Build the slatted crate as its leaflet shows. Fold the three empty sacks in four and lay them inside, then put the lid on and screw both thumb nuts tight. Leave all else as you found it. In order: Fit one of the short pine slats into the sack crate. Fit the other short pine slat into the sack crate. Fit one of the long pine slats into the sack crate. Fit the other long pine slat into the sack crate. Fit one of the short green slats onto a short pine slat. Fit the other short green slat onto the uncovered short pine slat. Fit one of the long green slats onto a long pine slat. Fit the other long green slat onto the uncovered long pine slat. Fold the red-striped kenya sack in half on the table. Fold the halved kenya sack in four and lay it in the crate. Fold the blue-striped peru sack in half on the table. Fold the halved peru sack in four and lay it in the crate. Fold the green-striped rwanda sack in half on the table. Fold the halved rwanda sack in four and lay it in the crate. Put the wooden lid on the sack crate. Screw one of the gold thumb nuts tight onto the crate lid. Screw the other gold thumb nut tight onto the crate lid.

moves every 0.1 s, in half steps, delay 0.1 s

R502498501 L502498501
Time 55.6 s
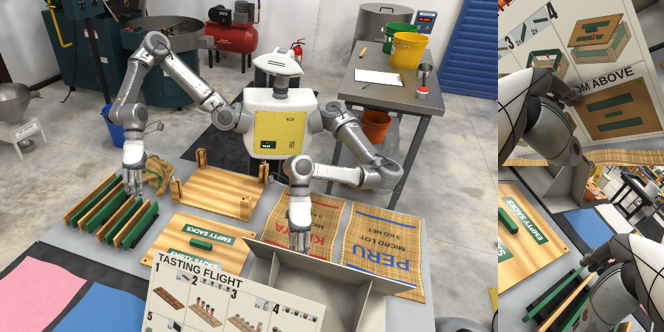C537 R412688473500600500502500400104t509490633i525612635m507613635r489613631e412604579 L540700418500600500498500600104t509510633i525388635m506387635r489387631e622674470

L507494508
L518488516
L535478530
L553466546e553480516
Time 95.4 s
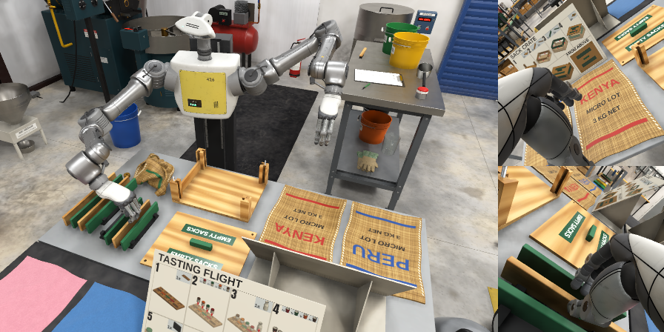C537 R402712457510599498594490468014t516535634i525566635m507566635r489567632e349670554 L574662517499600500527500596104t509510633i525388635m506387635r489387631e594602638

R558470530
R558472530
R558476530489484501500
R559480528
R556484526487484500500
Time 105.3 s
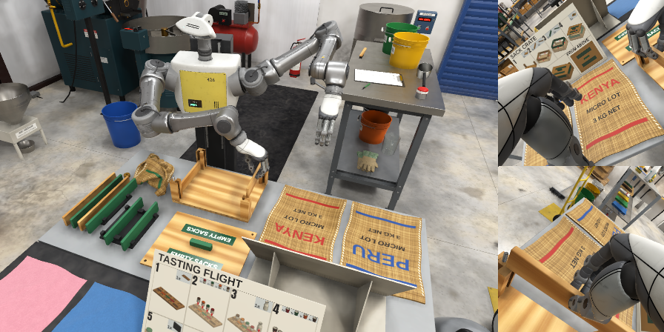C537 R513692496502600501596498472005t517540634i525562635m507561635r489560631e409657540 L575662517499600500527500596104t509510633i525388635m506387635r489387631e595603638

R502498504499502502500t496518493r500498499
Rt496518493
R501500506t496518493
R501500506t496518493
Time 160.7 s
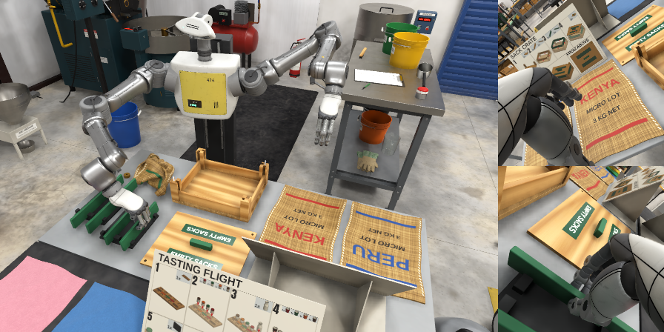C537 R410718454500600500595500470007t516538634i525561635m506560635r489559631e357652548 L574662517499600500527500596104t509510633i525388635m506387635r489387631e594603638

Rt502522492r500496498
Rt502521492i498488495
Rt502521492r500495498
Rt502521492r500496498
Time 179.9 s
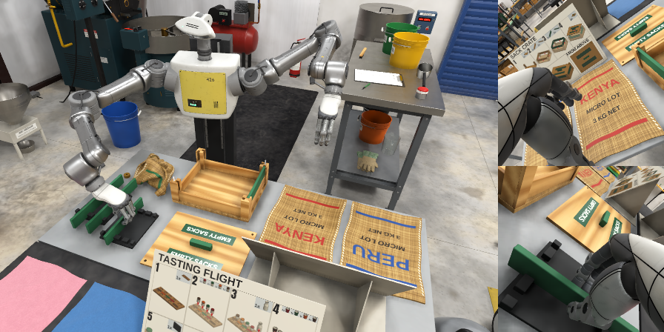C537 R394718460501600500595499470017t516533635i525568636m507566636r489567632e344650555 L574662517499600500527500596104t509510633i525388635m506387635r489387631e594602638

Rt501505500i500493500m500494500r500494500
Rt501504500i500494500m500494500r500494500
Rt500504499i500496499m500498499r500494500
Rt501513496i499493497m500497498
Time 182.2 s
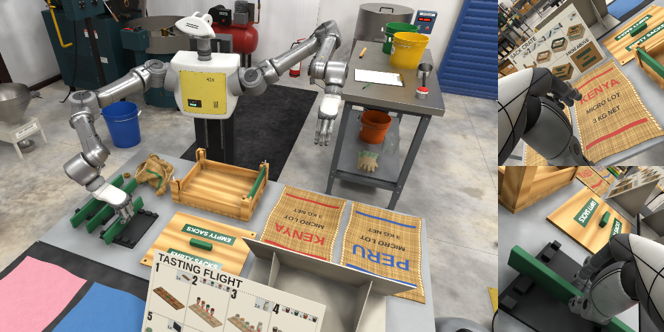C537 R394718460501600500595499470005t517539634i526560636m506559635r489558632e344650555 L574662517499600500527500596104t509510633i525388635m506387635r489387631e594602638

R562478541499480502500t502524491
R561476542t502524491
R561466542t502524491
R561456542t502523491
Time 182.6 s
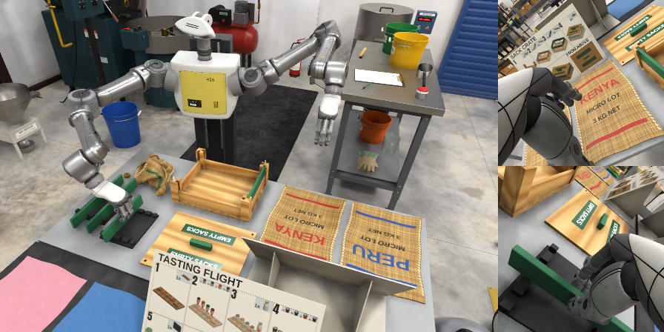C537 R394714460500600500595500470005t517539634i526560636m506559635r489558632e344648555 L574662517499600500527500596104t509510633i525388635m506387635r489387631e594602638

R561448542t502523491
R561442542t502523491
R564440547500482503500t502524491e568494461
R568444555500484503500t502524491e559492467
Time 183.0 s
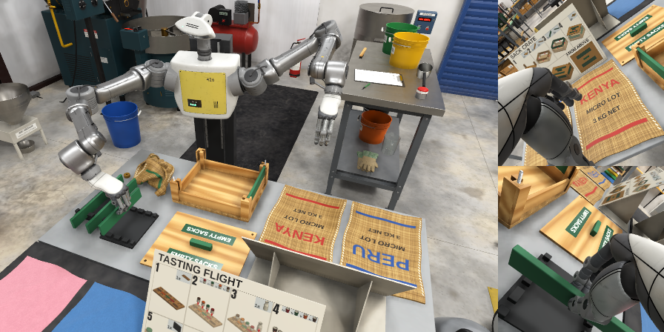C537 R394706460500600500595499470005t517539634i526560636m506559635r489558632e343644556 L574662517499600500527500596104t509510633i525388635m506387635r489387631e594602638

R574452568499486502500t502523491e542496475
R576464582500486503500t502523491m500495498
R577470587500488503500t502523491
R577474590502492501500t502524491
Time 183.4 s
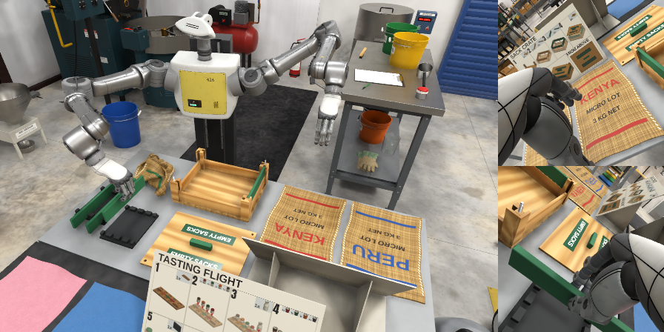C537 R398695465500600500595500469005t517539634i526560636m506559635r489558632e340636559 L574662517499600500527500596104t509510633i525388635m506387635r489387631e594602638

R574474588500494500500t502524491
R569474584500496500500t502523491e526498480
R566472579t502523491e530492478
R562472576502498501500t502523491e530500475
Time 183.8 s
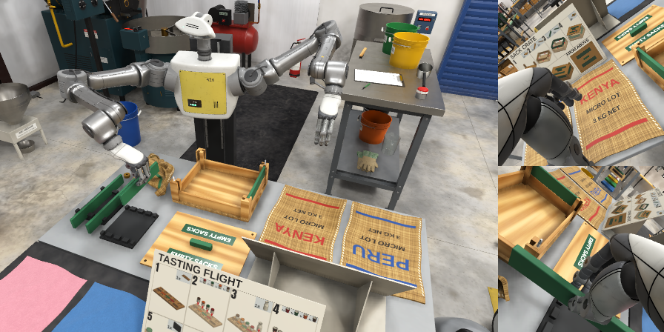C537 R410688480500600500595500469005t517539634i526560636m507559636r489558632e335630564 L574662517499600500527500596104t509510633i525388635m506387635r489387631e595603638

R558478572t502524491e527508475
R558486572t502524491e528508474
R556492574502498501500t502523491e533504470
R556494574t502523491
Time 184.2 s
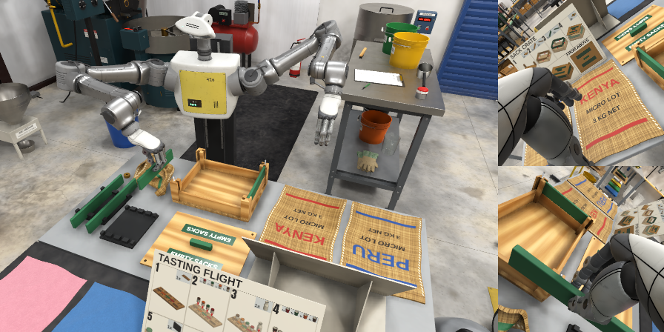C537 R421684493500600500595500470005t517539634i526560636m507559636r489558632e334623567 L574662517499600500527500596104t509510633i525388635m506387635r489387631e595602638

R555498573503500502500t502523491
R556498571t502523491
R555502570502498501500t502523491
R551504565502498501500t502524491
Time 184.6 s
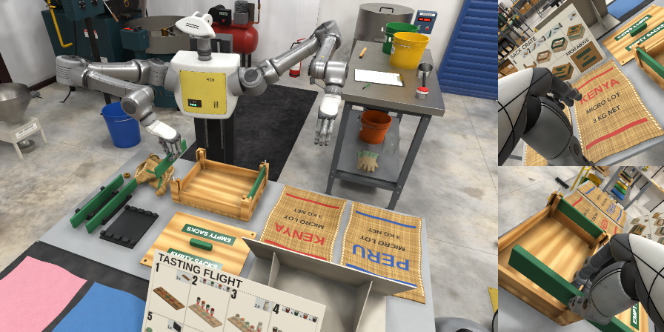C537 R433683510499600502596502471005t517539634i526560636m507559636r489558632e336619567 L574662517499600500527500596104t509510633i525388635m506387635r489387631e595602638

R544512551t502524491e537518463
R537518537t502523491i497486494
R526522522t502523491
R514526511t502523491
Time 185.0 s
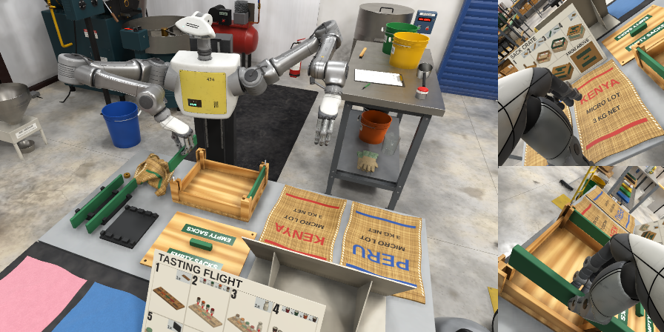C537 R442684520498600503596503472005t517539634i526560636m507559636r489558632e339617565 L574662517499600500528500596104t509510633i525388635m506387635r489387631e595602638

R508526506t502523491
R504522505t502523491i497487495
R502516504t502523491r500494497
R502512504t502523491
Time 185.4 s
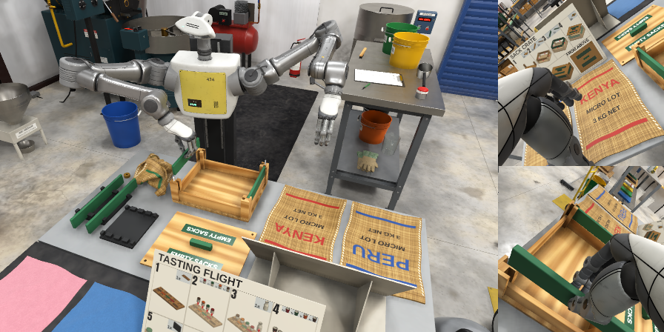C537 R444689521498600503596502472005t517539634i525560636m507559636r489558632e340619563 L574662517499600500528500596104t509510633i525388635m506387635r489387631e595602638

R502508504499500502500t502523491r500495498
Rt502523491r500496498
Rt502523491
Rt502523491
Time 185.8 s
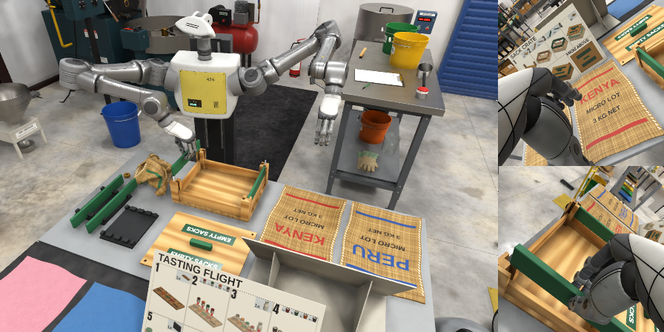C537 R444691521498600503596503472005t517539634i525560636m507559636r489557631e340620563 L574662517499600500527500596104t509510633i525388635m506387635r489387631e595602638

Rt502523491
Rt502523491
R505502504t502523491
R505506504500498503500t502523491
R505508504t502523491
R505508504500496503500t502523491
R505508504t502523491
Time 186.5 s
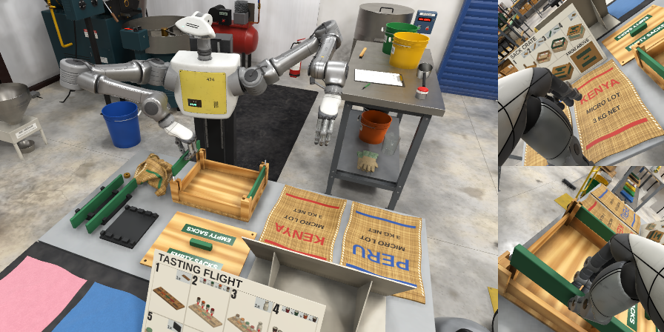C537 R444691521497600503596503473005t517539634i525560636m507559636r489557631e340620563 L574662517499600500527500596104t509510633i525388635m506387635r489387631e595602638

R504508505499498502500t502523491
R504508505499498502500t502523491
R504508505t502523491
Rt502523491
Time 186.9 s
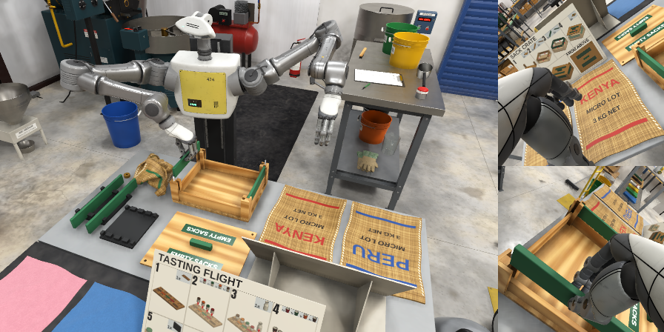C537 R444692521497600503597504475005t517539634i525560636m507559636r489557631e341621562 L574662517499600500528500596104t509510633i525388635m506387635r489387631e595602638

R503504502t502523491
Rt502523491
Rt502523491
Rt502523491
Rt502523491
Rt502523491
Rt502523491
R502504504t502523491
Rt502523491
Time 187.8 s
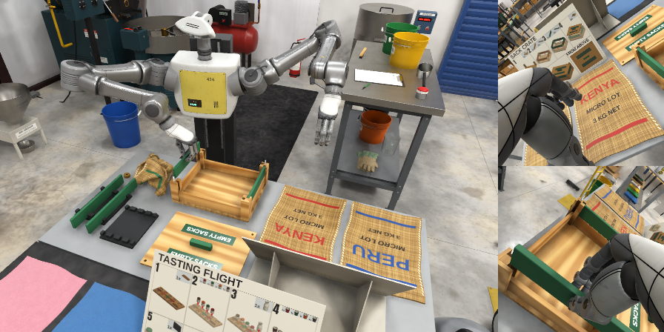C537 R444693521497600503597504475005t517539634i525560636m507559636r489557631e341621562 L574662517499600500527500596104t509510633i525388635m506387635r489387631e595602638

Rt502523491i498486494
Rt501523491
Rt501523491
Rt501523491
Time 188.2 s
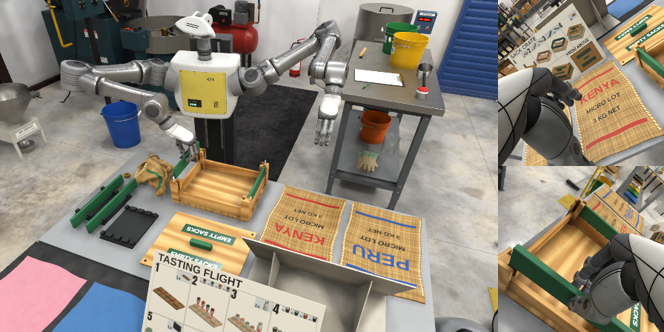C537 R444693521497600503597504475005t517539634i525560636m507559636r489558631e341622562 L574662517499600500527500596104t509510633i525388635m506387635r489387631e595602638

Rt501523491
R505504504499498502500t501523491
Rt501523491
R502506504t501523491
R502508504t501523491
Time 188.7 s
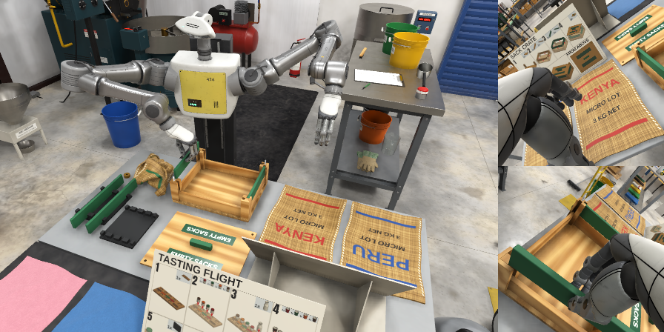C537 R445693521496600502597504476005t517539634i526560636m507559636r489558631e341622561 L574662517499600500527500596104t509510633i525388635m506387635r489387631e595602638

R502508504t501523491
R502508504t501523491
R502508504t501523491r500496498
R502508504t501523491
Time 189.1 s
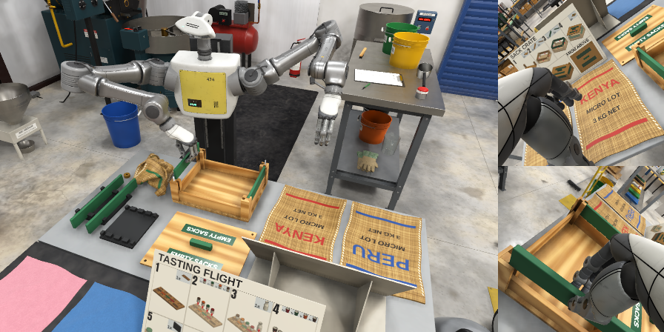C537 R444694521496600502597504476005t517539634i526560636m507559636r489558631e341622561 L574662517499600500527500596104t509510633i525388635m506387635r489387631e595602638

Rt501523491i497486494
Rt501523491
Rt501523491
R505504504502500501500t501523491
Rt501523491
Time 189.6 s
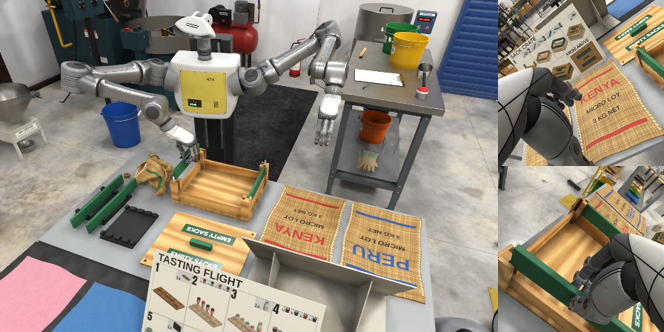C537 R444695521496600502597504476005t517539634i525560636m507559636r489557631e341623561 L574662517499600500528500596104t509510633i525388635m506387635r489387631e595602638

R503502502t501523491r500497499
Rt501523491
R502502504t501523491
R502506504t501523491
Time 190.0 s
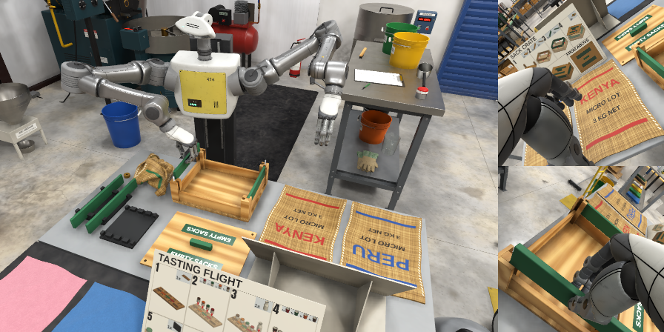C537 R444695521496600503597504476005t517539634i525560636m507559636r489558631e341623561 L574662517499600500527500596104t509510633i525388635m506387635r489387631e595602638

R502510504t501523491r500496498
R504516505497500500500t501523491
R504522505t501523491
R502528504t501523491r500497499
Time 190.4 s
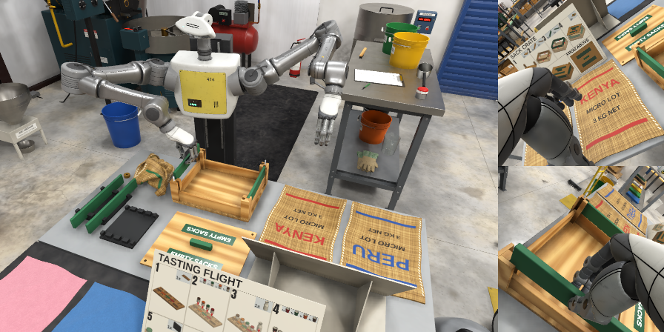C537 R444696521497600503597504476005t517539634i525560636m507559636r489557631e341624561 L574662517499600500527500596104t509510633i525388635m506387635r489387631e595602638

R502532504t501523491
R502534504t501523491
R504532505t501523491
R504524505t501523491m500494497
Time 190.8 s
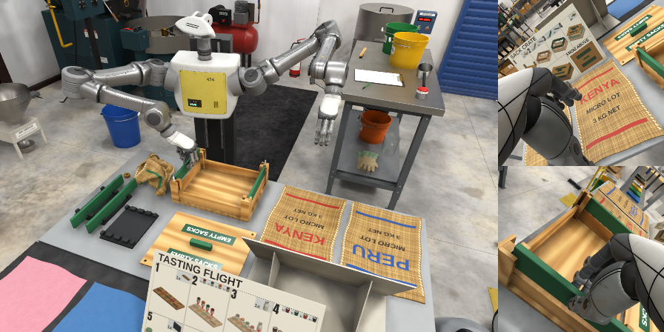C537 R444702521497600502597504476005t517539634i525560636m507559636r488558631e341628560 L574662517499600500527500596104t509510633i525388635m506387635r489387631e595602638

R504516505t501523491
R502512507t501523491i497485494
Rt501523491m499495497
Rt501523491
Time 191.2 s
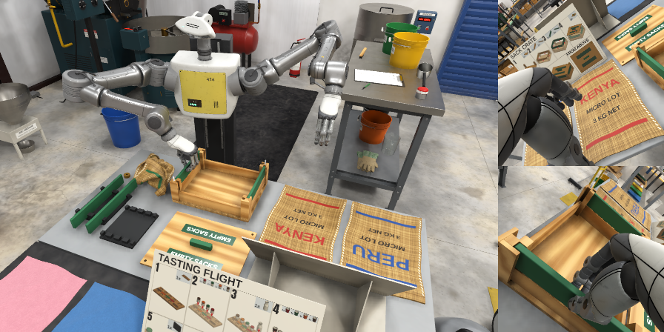C537 R444705521497600502597504476005t517539634i525560636m507559635r488557631e341631559 L574662517499600500527500596104t509510633i525388635m506387635r489387631e595602638

R502504504t501523491
Rt501523491
Rt501523491r501496498
Rt500512496i498493497m500497499r500498499
Rt500501500i500499500m500499500r499500500
Rt500499500i500501500m500501500r499501500
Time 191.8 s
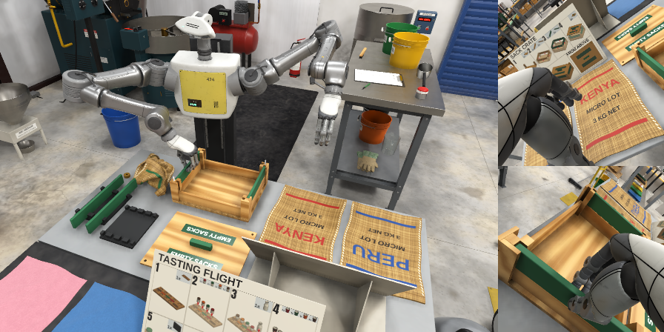C537 R444706521497600502597504476005t517539634i525560636m507559635r489557631e341631559 L574662517499600500527500596104t509510633i525388635m506387635r489387631e595602638

Rr500501500
Rt500500499i500501500m500501500r501501500
Rt500500499i500501500m500502500r500502500
R504504505499502502500t499496500i500505500m500505500r500505500
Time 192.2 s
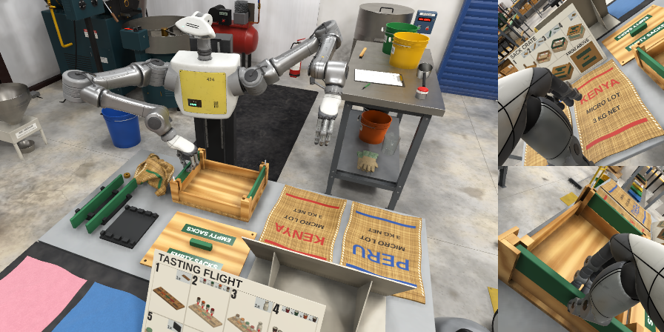C537 R444706521497600502597504476009t516537634i525562636m507561635r488559631e341631559 L574662517499600500527500596104t509510633i525388635m506387635r489387631e595602638

Rt499492500i500508499m500508500r500510500
Rt499494500i500506499m500507500r500510500
Rt500498500
Rt500501500
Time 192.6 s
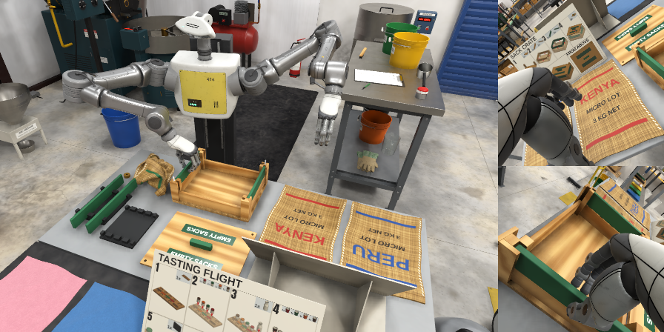C537 R444706521497600502597504476022t515530634i525569635m507568635r488568631e341631559 L574662517499600500527500596104t509510633i525388635m506387635r489387631e595602638

hold
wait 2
R502498504
R502492504e521502486
R502482504
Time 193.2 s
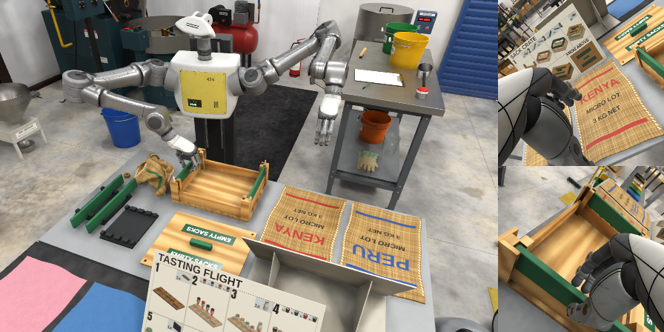C537 R444706521497600502597504476022t515531634i525570635m507570635r488571631e341631559 L574662517499600500527500596104t509510633i525388635m506387635r489387631e595602638

R502472504
R502460504
R498452503
R483450492
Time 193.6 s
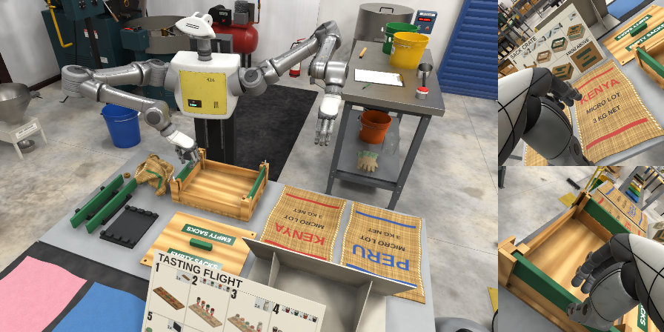C537 R444699521497600502597504476022t515531634i525570635m507570635r488571631e341626561 L574662517499600500527500596104t509510633i525388635m506387635r489387631e595603638

R463458482500502500500e495498504
R442472470498504499500e483512509
R423484458497506498500e477528510
R414494454e475538509
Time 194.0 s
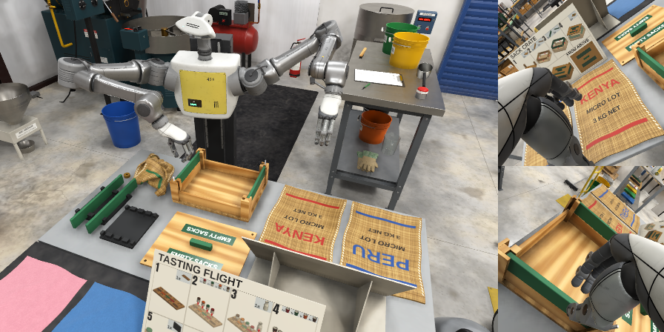C537 R437690517498600501597503475022t515531634i525570635m507570635r488571631e336620566 L574662517499600500528500596104t509510633i525388635m506387635r489387631e595602638

R411496451498504499500e482544501
R414500451498504499500e489544494
R416508452498504499500e499544484
R417514451
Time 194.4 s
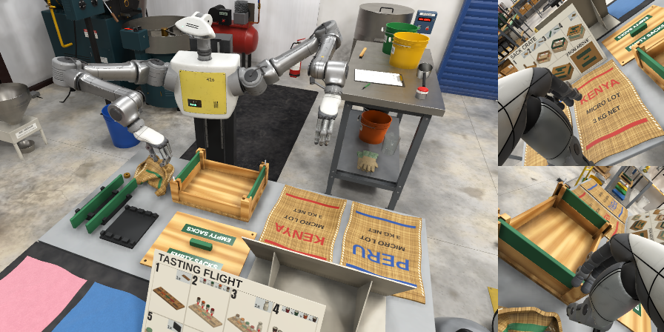C537 R418689507500600501596500472022t515531634i525570635m507570635r488571631e327623574 L574662517499600500527500596104t509510633i525388635m506387635r489387631e595603638

R418518449
R419522448
R420522450500502503500
R423522453
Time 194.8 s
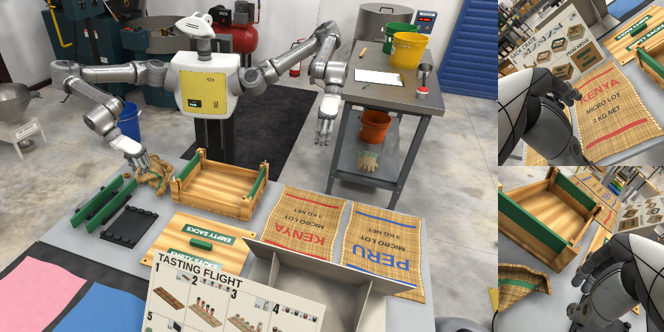C537 R400693495501600501596499471022t515531634i525570635m507570635r488571631e323629577 L574662517499600500527500596104t509510633i525388635m506387635r489387631e595603638

R427526456498500503500
R438538462e542552439
R450548469499498502500
R472552481
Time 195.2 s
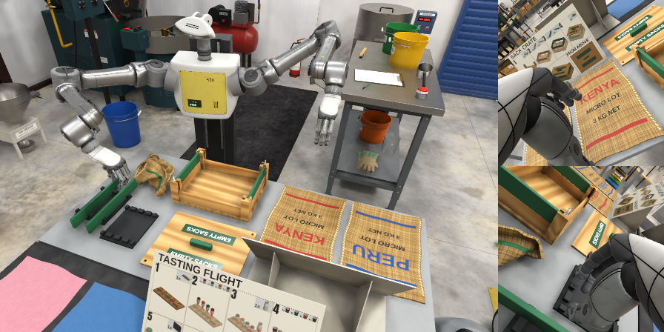C537 R384699485501600500596500470022t515531634i525570635m507570635r488571631e322634576 L574662517499600500527500596104t509510633i525388635m506387635r489387631e595603638

R492554494
R506546505
R514540511
R517534513
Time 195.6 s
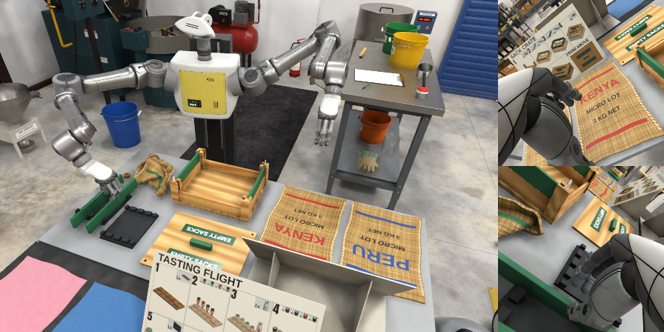C537 R377709481501600501595499470022t515531634i525570635m507570635r488571631e323641574 L574662517499600500527500596104t509510633i525388635m506387635r489387631e595602638

R520528513
R520524513
R519520515
R519514515
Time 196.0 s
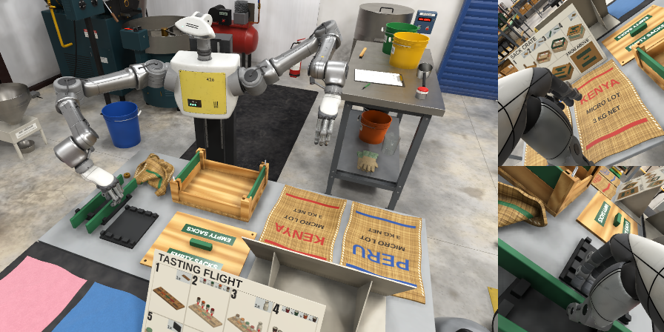C537 R377716481500600500595500469022t515531634i525570635m507570635r488571631e324644573 L574662517499600500527500596104t509510633i525388635m506387635r489387631e595602638

R519506515
R521502516
R521500516
hold
hold
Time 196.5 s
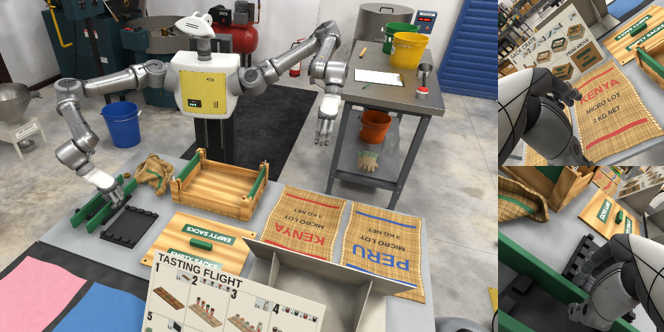C537 R377718480500600500595500469022t515531634i525570635m507570635r488571631e324645573 L574662517499600500527500596104t509510633i525388635m506387635r489387631e595602638

hold
hold
R522498514
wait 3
Rt501503500i500498500m500496500r500496500
Rt501505500i500496500m500495500r500495500
Rm500495500r500495500
Rt501504500i500496500m500495500r500495500
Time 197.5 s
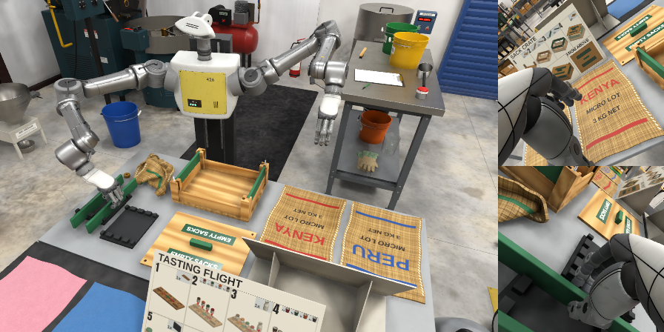C537 R377718480500600500595500469015t516535634i525567635m507566636r488567631e324645573 L574662517499600500527500596104t509510633i525388635m506387635r489387631e595602638

Rt501504500i500496500m500495500r500495500
Ri500496500m500494499r500495500
Rt501504500i500496500m500494499r500495500
Rt500499500i500496500m500500499r500495500
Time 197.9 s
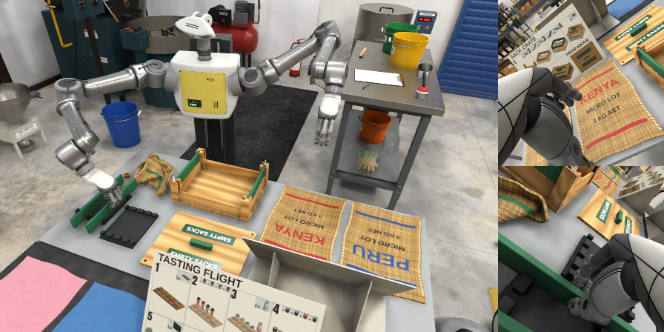C537 R377718480500600500595500469008t516538634i525563635m507561636r488561631e324645573 L574662517499600500527500596104t509510633i525388635m506387635r489387631e595602638

Ri500495500r500495500
Rt501506498i499499499m500498499r500499499
Rt502516495i499496498m500495499r500498499
Rt503525492i498492496m499493498r501497499
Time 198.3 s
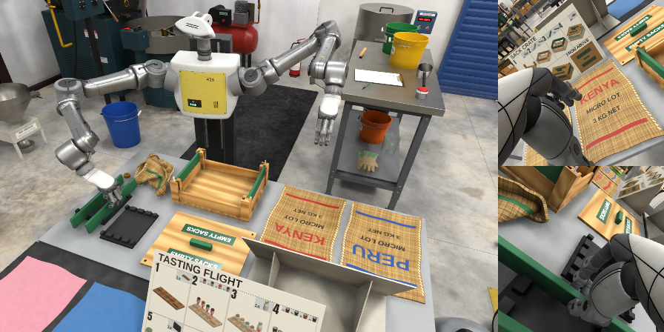C537 R377718480500600500595500469007t516536634i525560635m507560635r488558632e324645573 L574662517499600500527500596104t509510633i525388635m506387635r489387631e595602638

Rt503525491i498489495m499492497r501496499
R521498516t502523491i498488495r500495498
Rt502522491m500492496r500494497
Rt502523491i498489496
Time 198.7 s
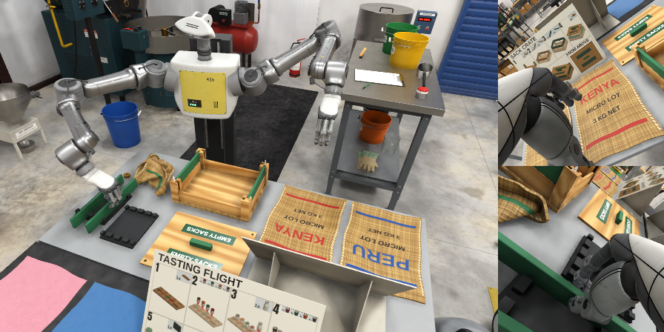C537 R377718480500600500595500469005t517539634i525560635m506560635r488559632e324645573 L574662517499600500527500596104t509510633i525388635m506387635r489387631e595602638

Rt502523491r500495498
Rt502523492r500496498
R521494516t502523491
R521490516t502523491e545524451
R519486515t502523491e545520451
R519482515t502523491
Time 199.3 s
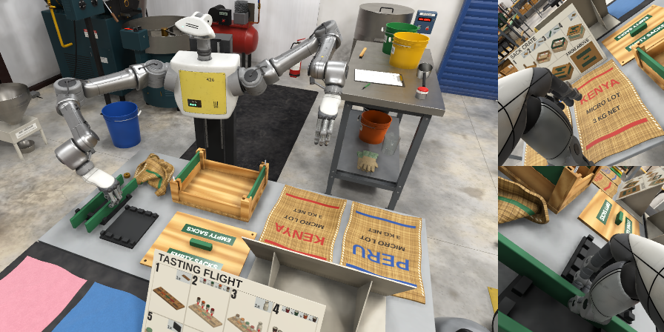C537 R377717481500600500595500469005t517539634i524560635m507559635r488558632e324645573 L574662517499600500527500596104t509510633i525388635m506387635r489387631e594603638

R521478516t502523491
R521472516t502523491m499492496
R519462515t502523491
R519454515t502522491r500497499
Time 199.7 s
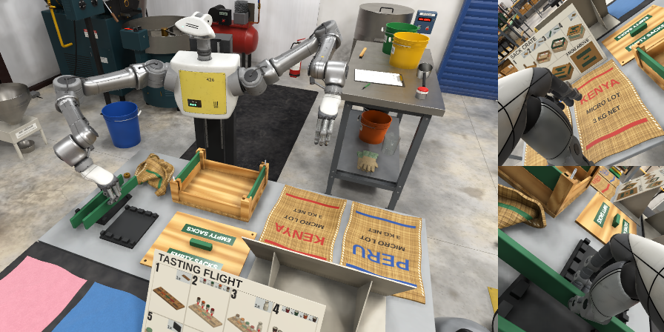C537 R377713481500600500595500469004t517539634i524561635m507559635r488558631e323642574 L574662517499600500527500596104t509510633i525388635m506387635r489387631e594602638

R521446516t501522491
R525442517499496502500t501522491e543496455
R531442516499500502500t501522492
R539450518500508503500t501522492
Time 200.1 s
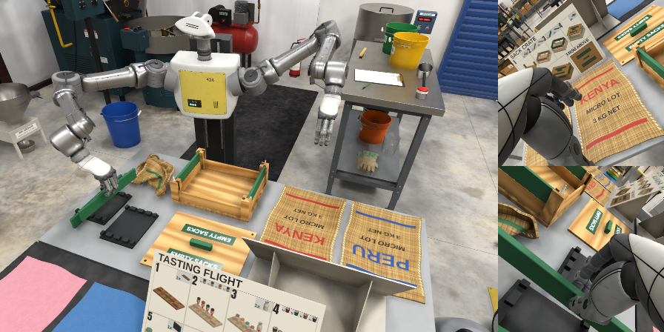C537 R377702480500600500595500468004t517539634i524561635m506559635r488558631e323637575 L574662517499600500527500596104t509510633i525388635m506387635r489387631e595602638

R551462519502516501500t501522492
R559468518500522500500t501522491
R560470514500528500500t501522491
R559472513500530500500t501522491m500492496
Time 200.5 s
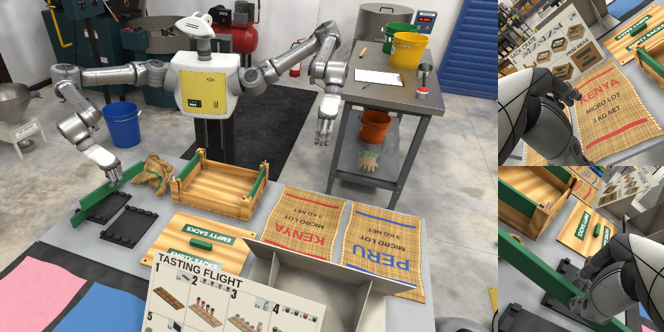C537 R383694481500600500591500459005t517539634i524561635m506559635r488558631e323630576 L574662517499600500527500596104t509510633i525388635m506387635r489387631e595603638

R557472511500532500500t501522492
R557472511499532502500t500522492e548486451
R558472510499532502500t500522492e552482449
R559474508500532500500t500522492e553492445
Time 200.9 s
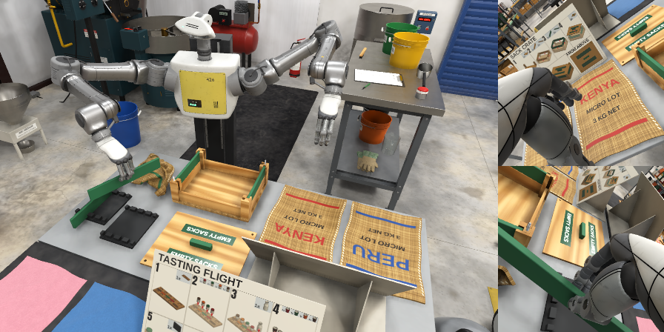C537 R396687483500600500578500437005t517539634i524561635m507559635r488558631e325622577 L574662517499600500527500596104t509510633i525388635m506387635r489387631e595603638

R562480508500532500500t500522492
R564490506500532500500t500522492
R567496501500532500500t500522492
R568500500503532500500t500522492
